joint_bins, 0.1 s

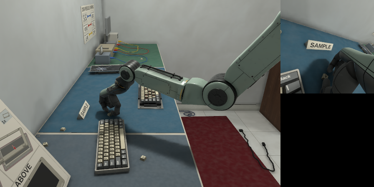R joints 34 26 72 -9 -63 16, 643 -365 6, 0 0 -100, 67 -75 0, 10, tips 22 35 129, 23 77 131, 8 52 89, -13 48 80. Torso joints 705. Base. Camera 548 537 505, -4 -91 -41, -100 5 0

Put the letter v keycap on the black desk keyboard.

128 128 127 128 129 128 23 128 128 128 128 128 128 128 128 128 128 128 128 128 128 128 128
